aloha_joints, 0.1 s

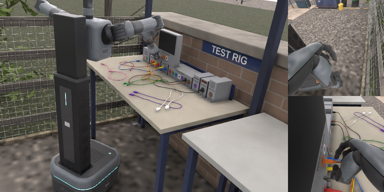R joints 94 45 -104 70 -96 94 12, 621 -239 966, 50 -24 -83, -71 -67 -23, 7, tips 17 30 108, 25 63 109, 6 44 75, -13 40 67. L joints 86 110 -107 120 -86 102 44, 281 439 991, 5 47 -88, 97 18 15, 18, tips 17 -22 108, 26 -71 109, 6 -44 74, -13 -41 66. Torso joints 676. Base. Camera -1252 -1207 1568, 79 46 -41, 53 -85 7
[1.509, 1.928, -1.863, 2.093, -1.503, 1.785, 0.766, 0.19, 0.017, -0.022, 0.108, 0.026, -0.071, 0.109, 0.006, -0.044, 0.074, -0.013, -0.041, 0.066, 1.636, 0.794, -1.813, 1.228, -1.680, 1.640, 0.204, 0.07, 0.017, 0.030, 0.108, 0.025, 0.063, 0.109, 0.006, 0.044, 0.075, -0.013, 0.040, 0.067, 0.676, 0.000, 0.000, 0.000]

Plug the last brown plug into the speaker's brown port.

[1.509, 1.929, -1.863, 2.093, -1.503, 1.784, 0.765, 0.19, 0.017, -0.022, 0.108, 0.026, -0.071, 0.109, 0.006, -0.044, 0.074, -0.013, -0.041, 0.066, 1.642, 0.799, -1.809, 1.246, -1.670, 1.656, 0.228, 0.07, 0.017, 0.030, 0.108, 0.025, 0.063, 0.109, 0.006, 0.043, 0.075, -0.014, 0.041, 0.066, 0.676, 0.000, 0.000, 0.000]
